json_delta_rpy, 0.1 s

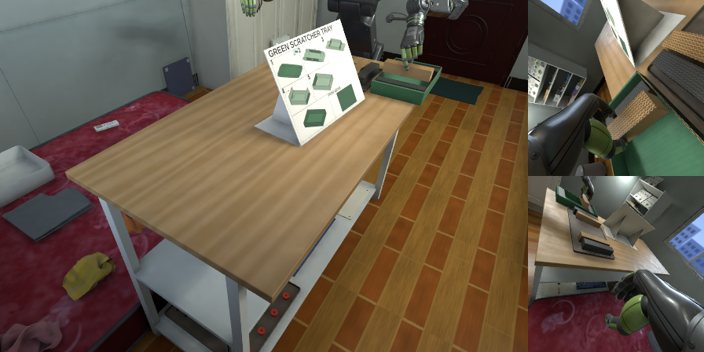R 377 -398 926, 10 13 -99, 69 70 16, 36, tips 15 21 124, 21 72 125, 4 72 125, -12 73 122, -27 74 109. L 545 422 874, 3 30 -95, -100 5 -2, 21, tips 16 -22 124, 15 -71 125, 7 -45 62, -11 -42 56, -22 -42 51. Base. Camera 1966 592 1384, -67 -39 -63, -50 87 0

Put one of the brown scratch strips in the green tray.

{"right": {"grip": 0.38}, "left": {"position": {"x": -0.1, "y": 0.7, "z": -8.9}, "grip": 0.06}}
